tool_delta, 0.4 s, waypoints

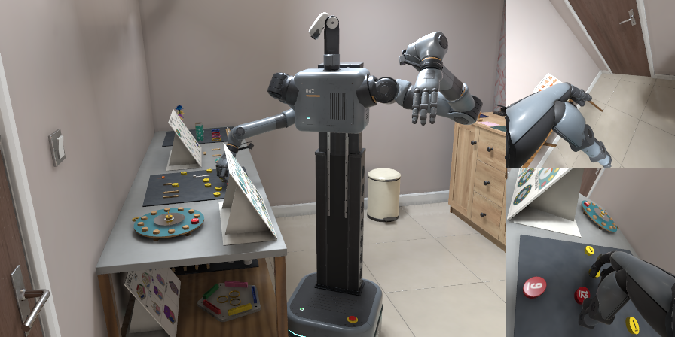R -155 701 2046, 1 100 0, -60 0 -80, 25, tips 17 18 107, 27 75 109, 6 44 75, -13 40 67. L 483 285 1337, 0 100 0, 39 0 92, 96, tips 17 13 122, 29 -106 123, 6 -107 125, -18 -107 121. Base. Camera 736, -2 30 95, 100 5 0

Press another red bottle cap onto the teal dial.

R501495503500501502501t500500500i500500501m500500499r500500500 L501500500 B500500500
